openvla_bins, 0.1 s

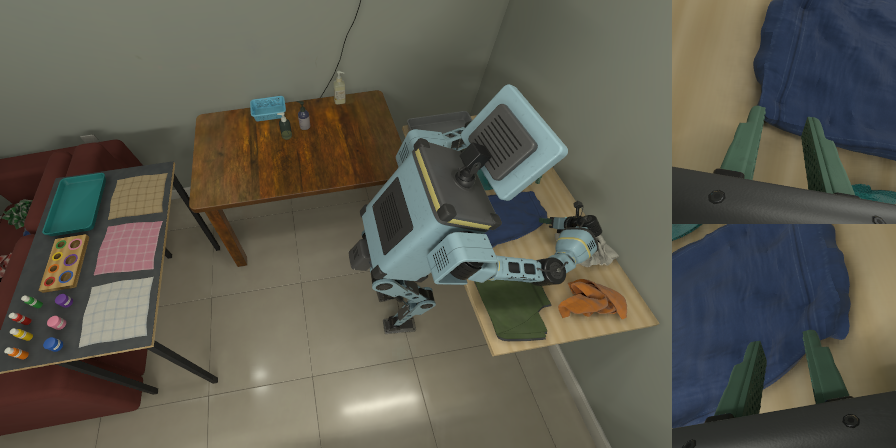R 941 -16 1581, -24 -13 96, 97 2 25, 32. L 943 -203 1679, 1 93 37, -99 7 -16, 32. Base. Camera 2207, -4 -55 -83

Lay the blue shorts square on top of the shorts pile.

125 129 119 129 135 124 74 124 123 123 128 132 125 73 128 128 128
